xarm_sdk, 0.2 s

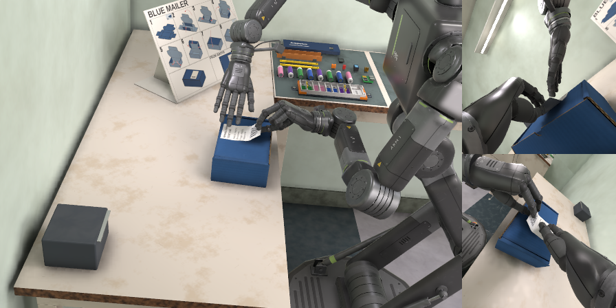R 453 -121 908, -2 -7 -100, 18 98 -7, 30, tips 55 104 74, 27 143 96, 4 153 102, -18 145 98, -40 124 84. L 396 -7 923, 83 19 -53, -55 3 -84, 0, tips 15 -41 124, 24 -52 125, 7 -53 125, -10 -43 55, -22 -42 51. Base. Camera 550 1309 1694, -5 -83 -55, -100 0 9
right.set_servo_cartesian([453.4, -120.8, 907.6, -176.2, -0.3, 169.5])
right.set_gripper_position(262)
right.move_thumb(55.2, 103.7, 73.9)
right.move_index(26.6, 143.4, 96.3)
right.move_middle(4.4, 153.1, 101.8)
right.move_ring(-17.9, 145.0, 97.5)
right.move_little(-40.1, 124.2, 83.8)
left.set_servo_cartesian([396.5, -7.4, 922.5, -122.4, 7.6, -81.5])
left.set_gripper_position(0)
left.move_thumb(15.3, -41.0, 123.9)
left.move_index(23.9, -51.7, 124.8)
left.move_middle(6.5, -52.8, 125.0)
left.move_ring(-9.8, -42.8, 55.5)
left.move_little(-21.8, -41.9, 50.7)
base.move(0.0, 0.0, 0.0)

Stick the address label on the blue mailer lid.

right.set_servo_cartesian([454.4, -116.1, 891.3, -176.4, -0.1, 169.5])
right.set_gripper_position(259)
right.move_thumb(55.1, 103.8, 74.0)
right.move_index(26.9, 143.9, 96.6)
right.move_middle(4.3, 152.7, 101.9)
right.move_ring(-18.1, 144.7, 97.2)
right.move_little(-40.5, 124.1, 84.5)
left.set_servo_cartesian([396.5, -7.3, 922.5, -122.3, 7.6, -81.5])
left.move_thumb(16.2, -50.8, 120.7)
left.move_index(22.6, -46.8, 122.8)
left.move_middle(5.8, -49.3, 123.5)
left.move_ring(-9.9, -43.1, 55.1)
left.move_little(-21.1, -41.1, 51.4)
base.move(0.1, 0.0, 0.0)
